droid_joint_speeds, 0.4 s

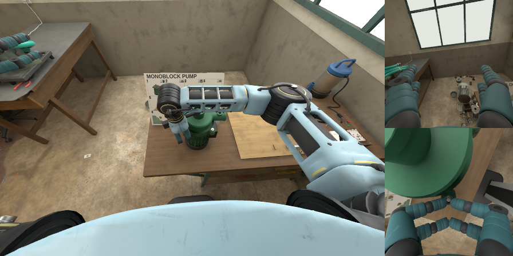R joints 78 12 -89 99 -108 95 70, 403 20 196, 9 -9 -99, -96 -29 -6, 4, tips 19 -10 109, 19 10 109, -19 7 107, -19 -7 107. L joints -7 47 47 137 -128 60 -83, 477 426 527, 100 4 -7, 3 -99 -14, 112, tips 19 66 131, 19 -66 131, -19 -66 131, -19 66 131. Torso joints 768. Base. Camera 123 -3 674, 53 -4 -84, -8 -100 0

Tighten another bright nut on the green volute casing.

[0.13, 0.09, -0.14, 0.15, 0.10, -0.10, -1.69, 0.91, 0.000, -0.002, -0.003, 0.000, 0.000, -0.003, 0.000, 0.000, 0.000, 0.000, 0.000, 0.000, 0.00, 0.00, 0.00, 0.00, 0.00, 0.00, 0.00, 0.00, 0.000, 0.000, 0.000, 0.000, 0.000, 0.000, 0.000, 0.000, 0.000, 0.000, 0.000, 0.000, 0.000, 0.000, 0.000, 0.000]
